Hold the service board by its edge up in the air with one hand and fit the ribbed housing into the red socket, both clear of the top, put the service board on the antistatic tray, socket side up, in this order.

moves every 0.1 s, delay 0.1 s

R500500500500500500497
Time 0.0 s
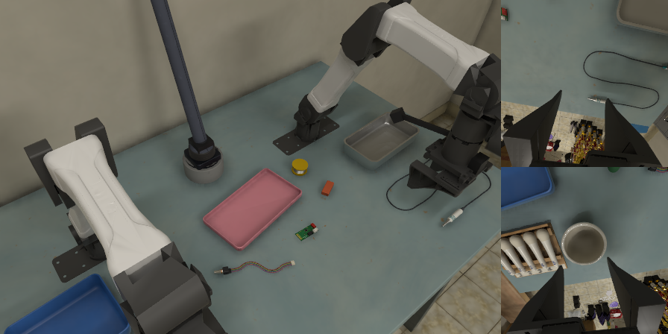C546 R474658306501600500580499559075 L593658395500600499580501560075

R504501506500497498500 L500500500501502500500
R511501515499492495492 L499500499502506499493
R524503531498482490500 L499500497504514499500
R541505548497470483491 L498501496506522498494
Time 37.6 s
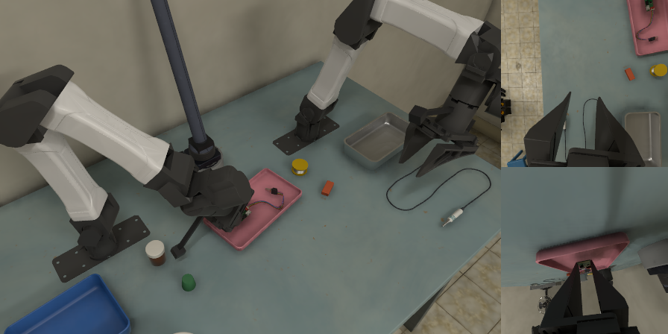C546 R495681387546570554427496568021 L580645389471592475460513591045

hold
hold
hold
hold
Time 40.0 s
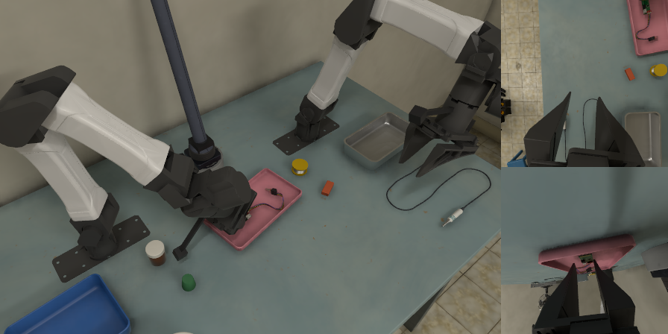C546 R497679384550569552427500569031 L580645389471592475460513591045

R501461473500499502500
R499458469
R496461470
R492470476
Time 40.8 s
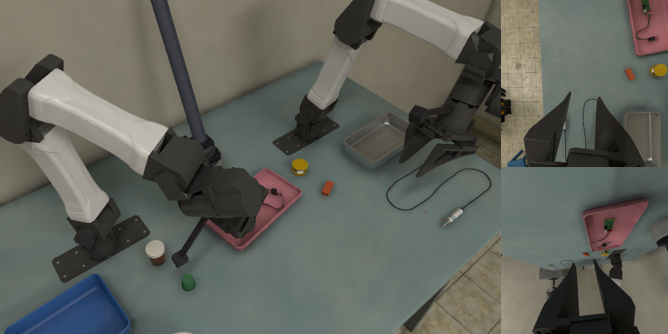C546 R499661369549570551428500569031 L580645389471592475460513591045

hold
hold
hold
R499499502
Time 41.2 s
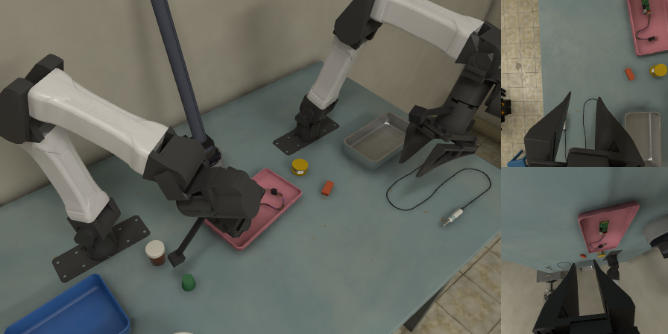C546 R499661370548570552427499569031 L580645389471592475460513591045

hold
hold
hold
hold
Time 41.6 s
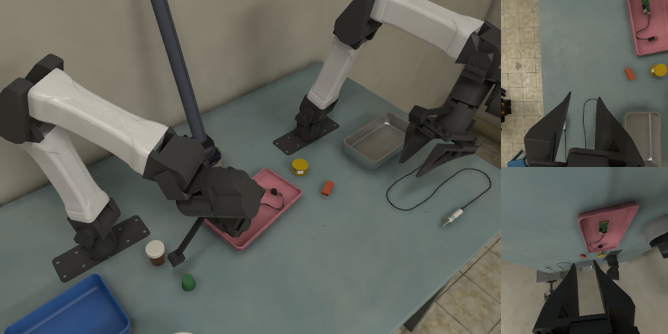C546 R498661370548570552427499569031 L580645389471592475460513591045

hold
hold
hold
hold
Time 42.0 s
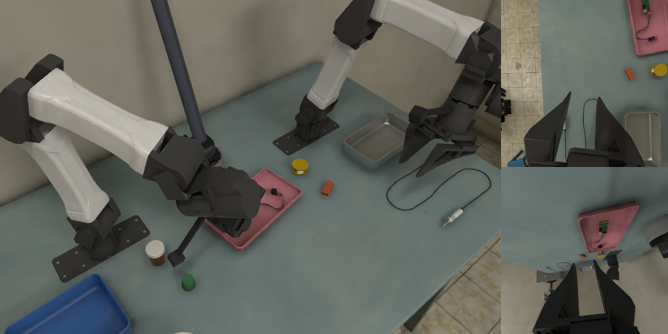C546 R498661370548570552427499569031 L580645389471592475460513591045

done
